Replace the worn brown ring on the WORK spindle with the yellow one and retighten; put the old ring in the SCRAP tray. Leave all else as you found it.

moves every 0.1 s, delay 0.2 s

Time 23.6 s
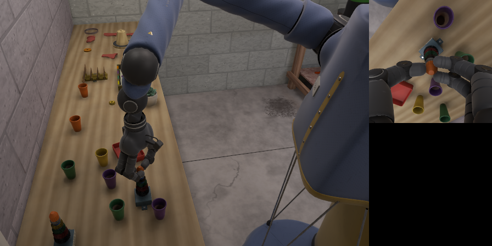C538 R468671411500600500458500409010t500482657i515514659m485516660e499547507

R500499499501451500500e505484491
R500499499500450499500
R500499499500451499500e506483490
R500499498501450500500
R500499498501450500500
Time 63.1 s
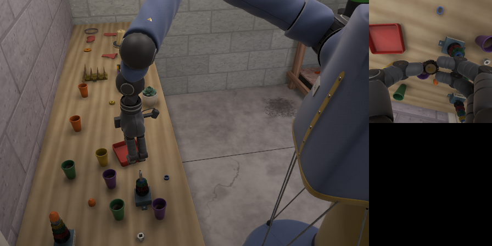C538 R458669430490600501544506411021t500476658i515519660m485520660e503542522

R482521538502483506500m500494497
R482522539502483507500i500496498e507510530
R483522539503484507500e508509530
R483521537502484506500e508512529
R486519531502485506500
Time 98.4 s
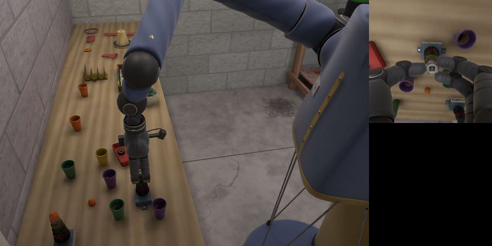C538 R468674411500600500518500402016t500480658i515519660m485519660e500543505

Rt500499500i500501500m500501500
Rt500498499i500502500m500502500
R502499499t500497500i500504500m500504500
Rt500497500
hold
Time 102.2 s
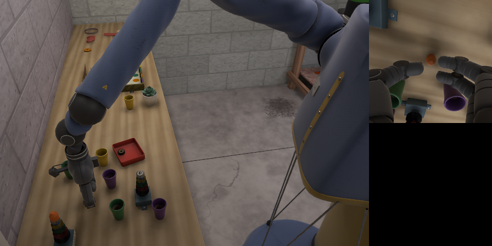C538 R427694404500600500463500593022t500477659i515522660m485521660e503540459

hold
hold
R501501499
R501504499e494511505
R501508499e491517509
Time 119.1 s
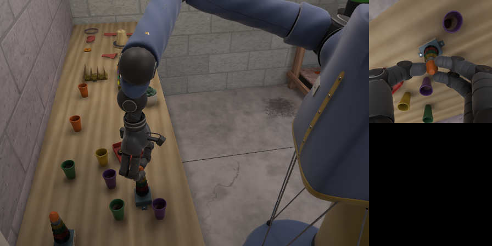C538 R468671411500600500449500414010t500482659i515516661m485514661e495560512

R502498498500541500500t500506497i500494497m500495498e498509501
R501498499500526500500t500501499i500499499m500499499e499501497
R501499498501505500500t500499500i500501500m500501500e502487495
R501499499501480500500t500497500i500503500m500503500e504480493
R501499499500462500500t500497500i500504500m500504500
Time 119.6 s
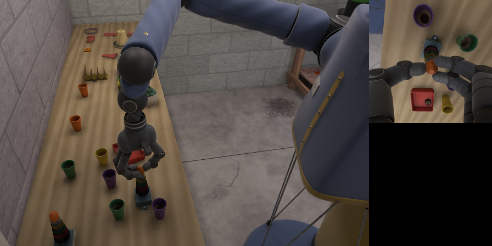C538 R468671411500600500411500455012t500481659i515516661m485515661e495560511

R500499499500455500500t500497500i500504500m500504500e504485498
R500499500500452500500
R500498499500452500500t500500499m500503499
R500499499500452500500i500500499e504486494
R500499500501451500500m500501499
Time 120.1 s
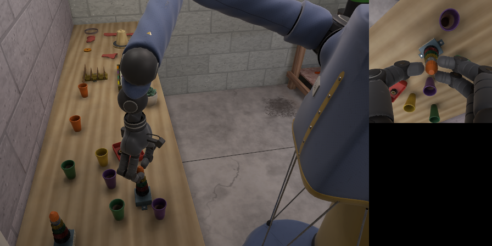C538 R468671411500600500473500404020t500478659i515521661m485519661e497551509

R500498499501451500500
R500499499500454500500e504486493
R500499499500457499500
R501498498500456500500e502494497
R501499498500454500500
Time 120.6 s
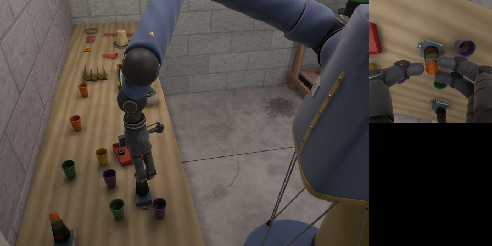C538 R468671411500600500558500419020t500478658i515520660m485521660e500542505

R500500499500452500500
R500499499500451500500
R501499498500452500500e506483489
R501499498501452500500
R501498499501451500500
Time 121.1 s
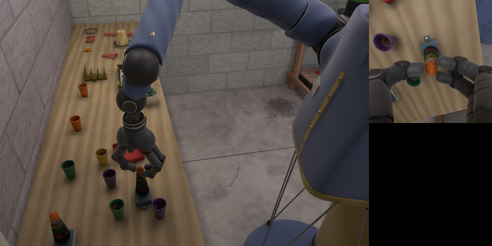C538 R468671410500600500600500496020t500478658i515520660m485521660e503535502

R501499499500451500500e507485489
R501499499500451500500
R501499499500451500500
R501499499500450500500e508484486
R502498499500449500500
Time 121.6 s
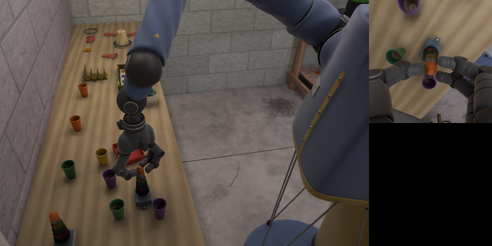C538 R468671410500600500563500578020t500478658i515520660m485521660e507526495

R502498498500449500500
R501499499500449499500t500500501e510484482
R501500500500449499500
R501499499500450500500
R501498500500449500500
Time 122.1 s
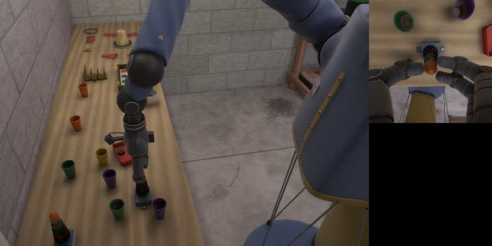C538 R468671410500600500470500595020t500478659i515520660m485521660e513515485

R502499500500449500500e511486479
R501499500500449500500
R501499500500449500500t500500499
R501499500500453500500t500505499i500495500m500495500
R501499500500468500500e502499494
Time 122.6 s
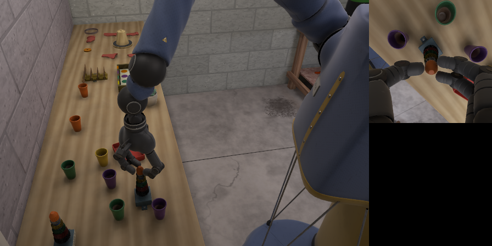C538 R468671410500600500404500529020t500478659i515520660m485521660e520507474

R501498499500483500500i500495500m500495500e495506507
R500499500500493500500t500498500i500499500m500495500
R500499500t500499500i500499499m500499500
Rt500504498i500496498m500498499
Rt500508496i500494497m500497498
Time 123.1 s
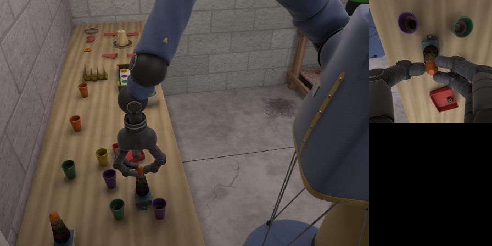C538 R468671411500600500400500496013t500479659i515517660m485515660e521507474

R501499499500506500500t500511494i500492496m500494496e492508509
R501499499500525500500t500511493i500490495m500492495e482520527
R500498499500543500500t500512493i500489494m500490495
R500498499500550500500t500513493i500488494m500490495
R500498499500552500500t500515491i500486493m500488494
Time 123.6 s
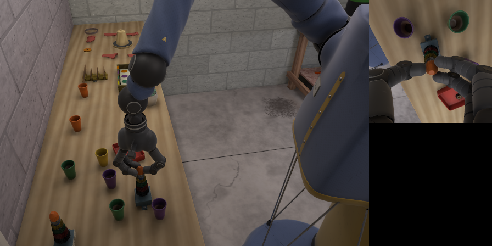C538 R469671410500600500405500531010t500482658i515516660m485514659e516512482

R500498499500552500500
R500498499500550500500t500517490i500485492m500487493
R500498499500550500500e489519516
R500498499499549500500
R500498499499549500500
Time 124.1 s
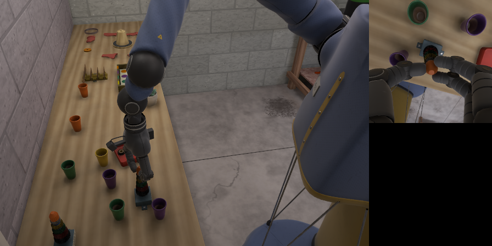C538 R468671410500600500472500596010t500482658i515515660m485514660e509522491

R500498500499550500500e490520515
R500498500500550500500
R500498500500549501500
R500498500499549501500
R500498500499549501500e492520514
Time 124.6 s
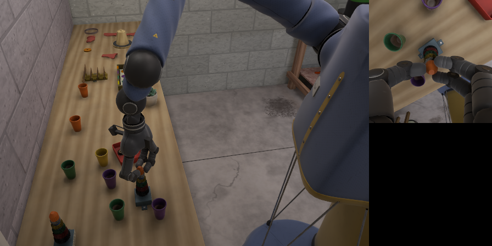C538 R468671410500600501561499579010t500482658i515515661m485514660e504532499

R501498501499550501500
R501498500500547501500e494517511
R501498500500544500500
R501498500499543501500e497508506
R501498500499546501500
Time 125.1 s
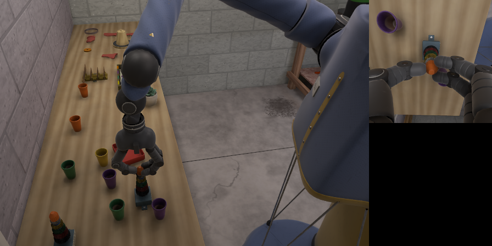C538 R468672410501600500600499501010t500482658i515515661m485514660e500542504

R502498500500548501500e496513506
R502498500500548501500
R502498500500548501500
R502498500501547501500e495516505
R502498500501547501500
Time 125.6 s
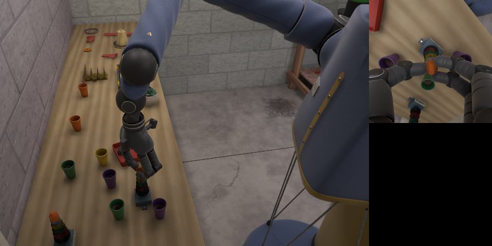C538 R468672411501600499563499422010t500482658i515516661m485514660e498549509

R502498499501547501500e496514503
R502498499500547500500
R502498499500547500500
R502498499501547500500e496513499
R502498498501547500500
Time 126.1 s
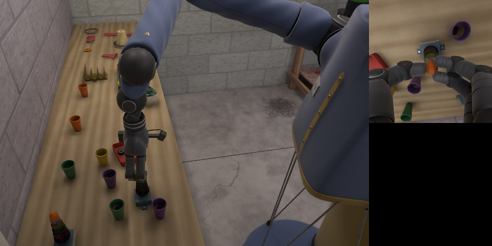C538 R468672411500600499478499402010t500483658i515516661m485514660e496558512

R502498498501548500500t500516490i500484490m500486491
R502498498501548500500t500515491i500485491m500486492e497512499
R501498498501537500500t500508496i500492496m500493496
R501498498501521500500t500499500i500500501m500500501e500497497
R501498499501498500500t500498500i500502500m500502500e504479494
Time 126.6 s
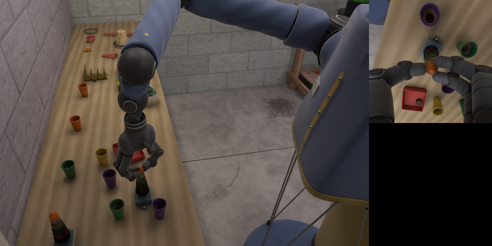C538 R468672411500600499412499452010t500482658i515516661m485514660e494564513

R501498499501474500500t500497500i500503500m500503500e505476494
R501499499501459499500t500497499i500504499m500504499
R500499499500453499500t500497499m500504499e503488496
R499499500500452500500t500499500m500503500
R500498500500451500500i500502500m500503500e504486496
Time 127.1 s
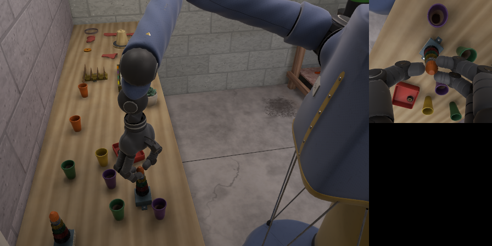C538 R468672411500600500444500417018t500478658i515519661m485518660e497554510

R501499499500452500500i500501500m500501500
R500499499500452500500e504485493
R500499499500451500500
R500498499500451500500i500499499
R501499499501452500500
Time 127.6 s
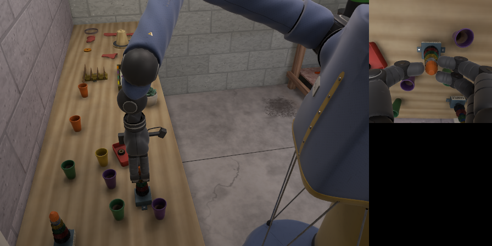C538 R468671411500600499533500406020t500478659i515521661m485520660e499545507

R500499498501454500500
R500499498500457500500
R500499499500456500500
R501499500500453500500
R501499498500452500500
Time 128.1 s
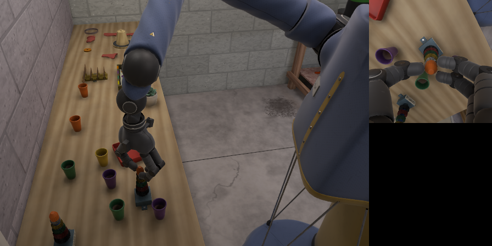C538 R468671411500600500594500465020t500478659i515520660m485520660e502538503

R501499498500452500500e506484488
R501498498500451500500
R502499499500451500500
R501499499500451500500e507485487
R501499499501451500500
